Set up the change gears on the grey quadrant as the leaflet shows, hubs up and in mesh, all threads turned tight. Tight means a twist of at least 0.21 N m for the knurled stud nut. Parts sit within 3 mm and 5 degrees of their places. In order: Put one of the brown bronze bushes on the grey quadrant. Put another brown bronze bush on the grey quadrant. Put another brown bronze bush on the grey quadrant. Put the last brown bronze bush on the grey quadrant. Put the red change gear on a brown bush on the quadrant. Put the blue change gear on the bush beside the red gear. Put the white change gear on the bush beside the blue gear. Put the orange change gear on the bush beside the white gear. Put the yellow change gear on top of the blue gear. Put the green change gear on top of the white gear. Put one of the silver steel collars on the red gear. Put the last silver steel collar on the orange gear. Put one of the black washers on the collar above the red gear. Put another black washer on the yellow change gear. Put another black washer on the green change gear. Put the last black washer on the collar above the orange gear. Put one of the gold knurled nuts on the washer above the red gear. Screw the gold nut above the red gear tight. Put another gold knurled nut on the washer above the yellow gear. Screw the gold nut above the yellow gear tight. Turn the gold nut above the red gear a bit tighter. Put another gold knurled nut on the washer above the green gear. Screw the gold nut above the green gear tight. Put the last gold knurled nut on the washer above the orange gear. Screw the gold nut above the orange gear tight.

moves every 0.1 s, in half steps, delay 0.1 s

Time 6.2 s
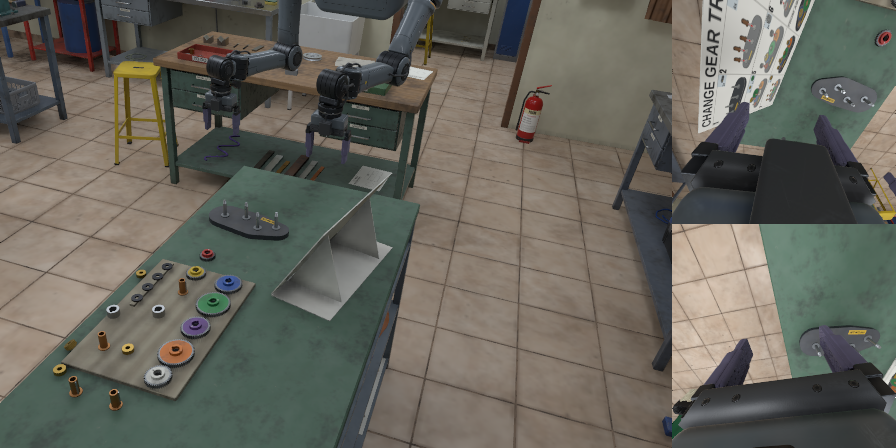C533 R420701692500600500595500470094e470654768 L509679608500600500405500530094e557633684

hold
R499500498
R498498492499498503500
R496494479497494506500
R493490465496488509500
R492486450493484513500
R490482438490482516500
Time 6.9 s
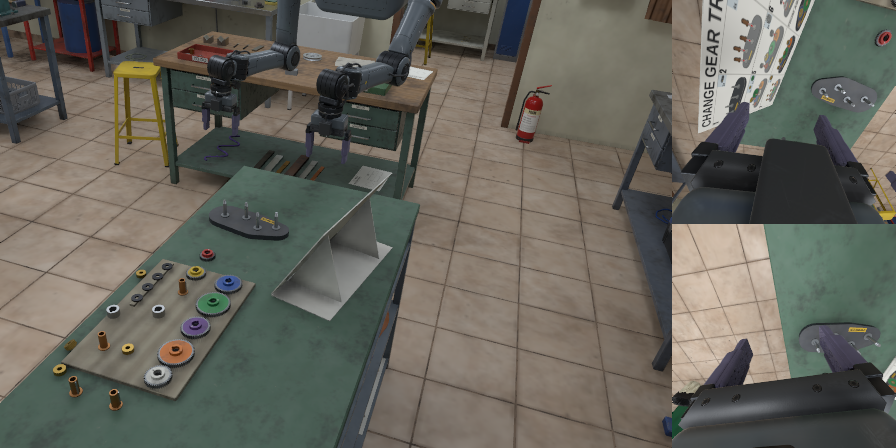C533 R419700688496600498597504475094e467654767 L509679608500600500405500530094e557633684

R493480429490478519500
R494476420488474520500
R500474412487470523500
R506476411486466525500
R510478414486462525500e438482476
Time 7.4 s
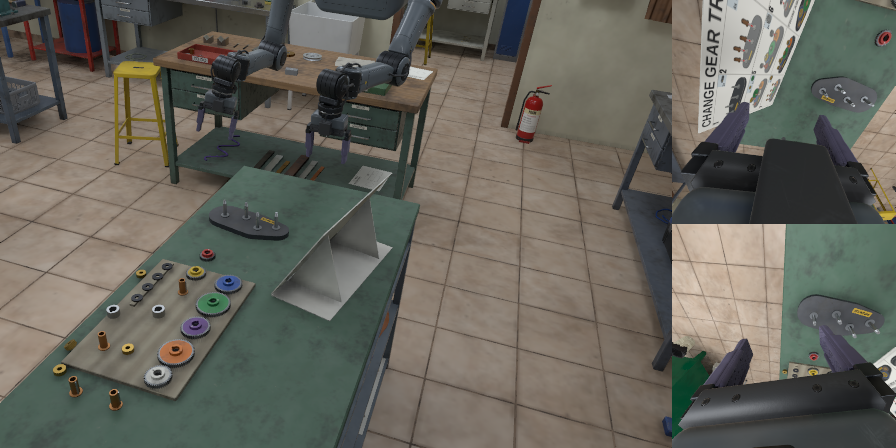C533 R418694667479597485598520496094e454652761 L509679608500600500405500530094e557633684

R514484418488460524500e433478474
R517492428490458523500e429472476
R517504442493456522500e425466478
R512514458497456520500e424460479
R505522475501458515500e420454480
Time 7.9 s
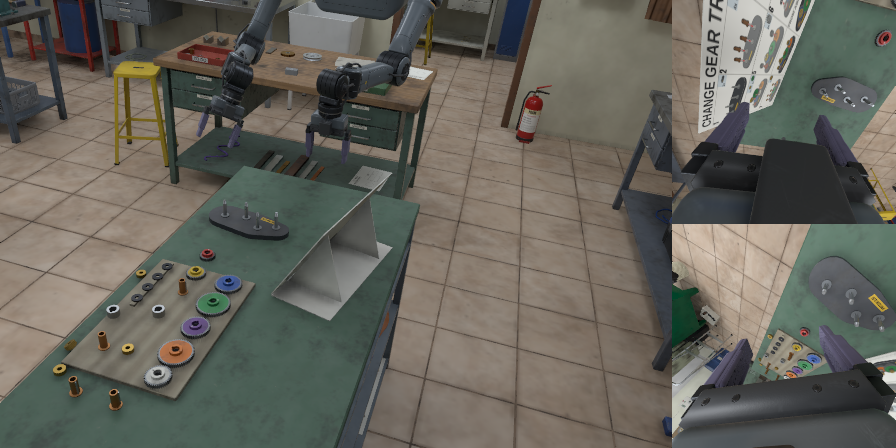C533 R422691646467588465585544529094e434645755 L509679608500600500405500530094e557633684

R495526491504462512500e421446482
R483520502505468509500e419436483
R475504508502476504500e419426483
R470484511499486498500e422418484
R471466513498494492500e428412487
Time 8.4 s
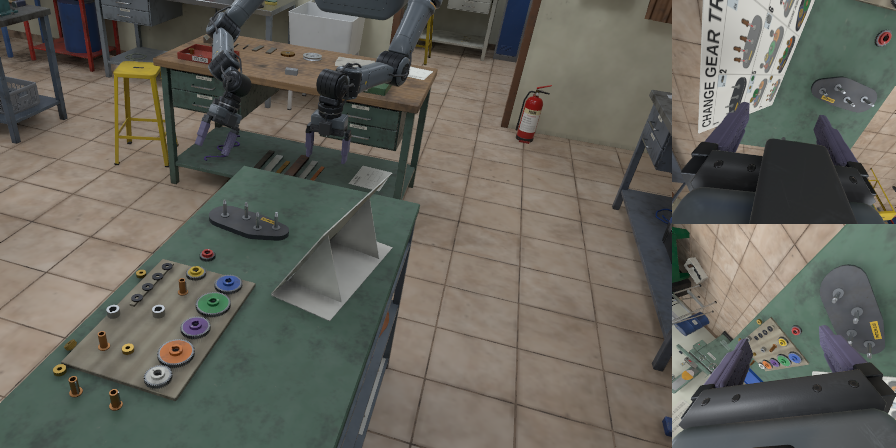C533 R419695643470585456566552555094e412628749 L509679608500600500405500530094e557633684

R473456518497502486500e436410493
R474454529498510483500e443410498
R472456542502516481500e451412505
R469460554505520479500e458416515
R465466568510526479500e463420524
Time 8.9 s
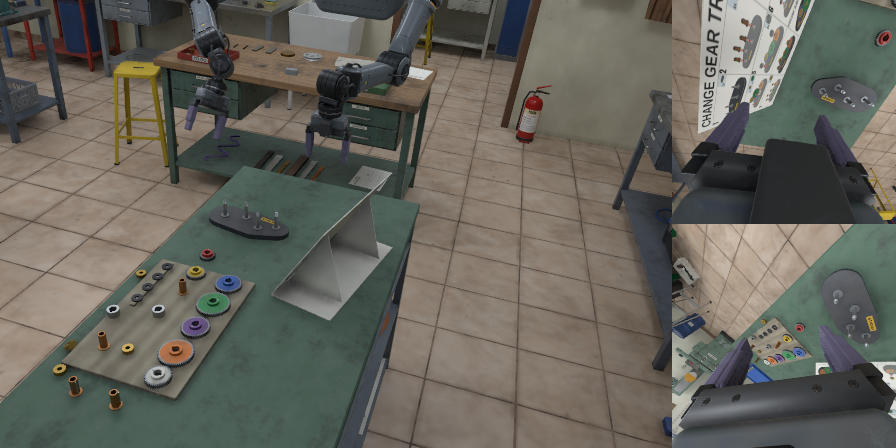C533 R411684651478587456574545551094e395604748 L509679608500600500405500530094e557633684

R465472581512530480500e470426529
R464476588512534480500e477434534
R467480593515538481500e480440540
R473484595515540481500e485448541
R481486593515540481500e489456544
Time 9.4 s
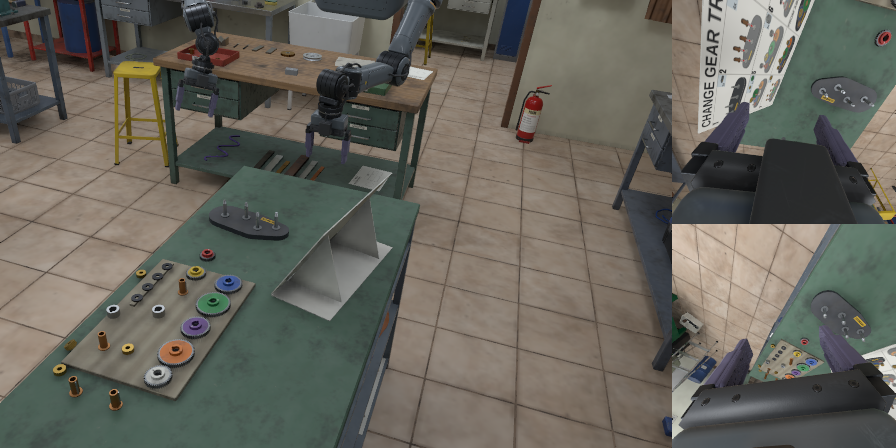C533 R401677673483594471592525529094e387585758 L508679608500600500405500530094e557633684

R488488594516540483500e492462542
R494490589515538485500e496472540
R498492580513536486500e498478539
R503494571513532486500e499484537
R505494563511530487500e500488531
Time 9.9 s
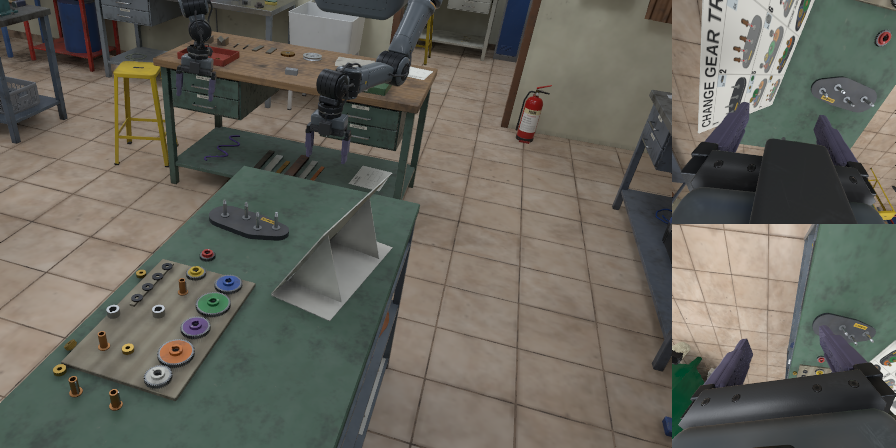C533 R398674698491599489599508494094e385575770 L509679608500600500405500530094e557633684

R508496554511526490500e499488525
R510496542509520491500
R507496530505516493500
R507498521504510495500
R504500512
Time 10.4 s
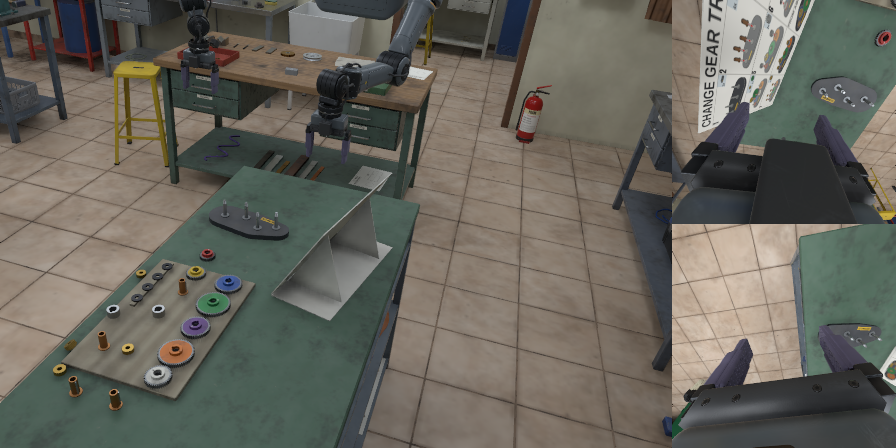C533 R400673712499600499596501472094e385573777 L509679608500600500405500530094e557633684

R501500502502502499500
hold
hold
hold
R498500501498500501460 L523494493496500502500
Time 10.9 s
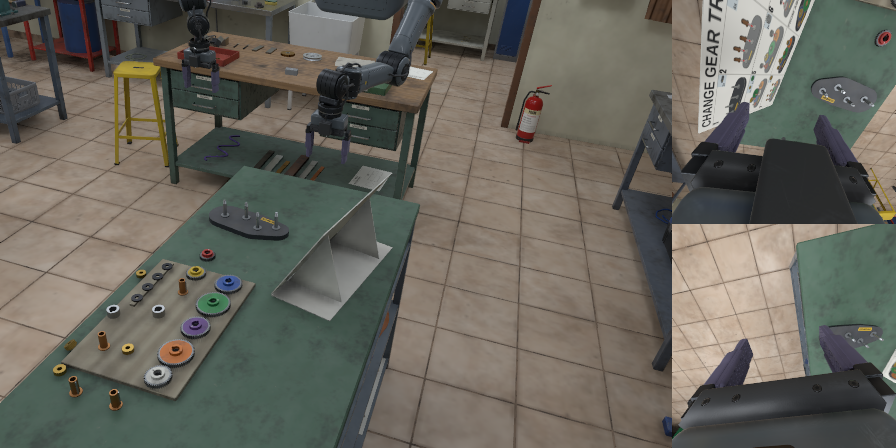C533 R400673713500600500595500470094e386573778 L509679608500600500405500530094e557633684

R498500501498500501460 L547486482490500503500
R501500502500500500460 L574480473486500503500
R500500500 L593472466483500506500
R502500499500500500460 L606468461481500507500
R502500499500500500467 L610468459480500506500
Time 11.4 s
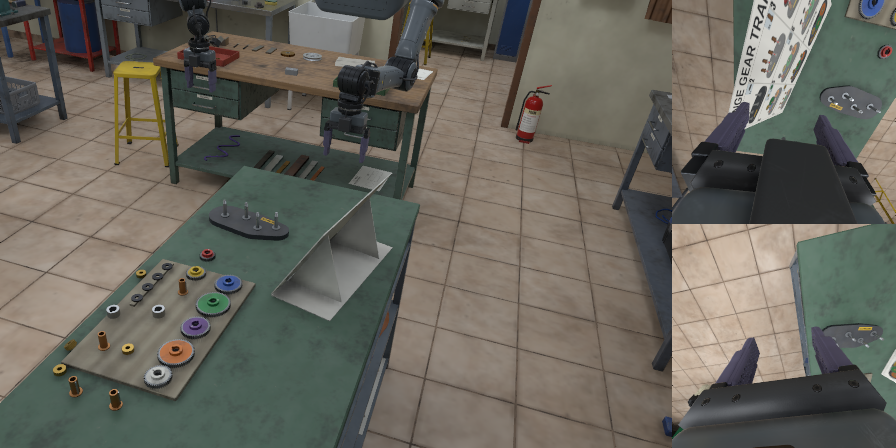C533 R400673713500600500595500470067e386573778 L524674602496599490405500530094e566639687

R500500500 L608466460480500506500
L602468463480500506500
L589474468482500505500
L569480473486500503500
L547486482492500502500
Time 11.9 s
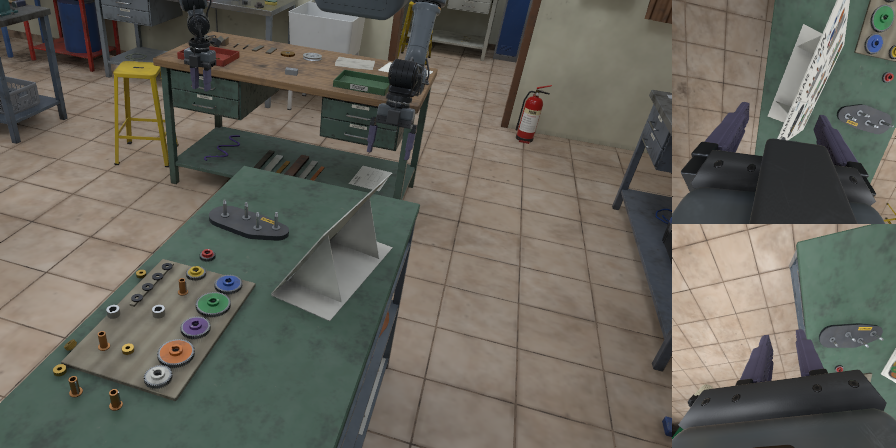C533 R400673714500600500595500470034e386573778 L552666592490596472405499530094e575643691

L528492490496498500500
L513496495
hold
L500500500
hold
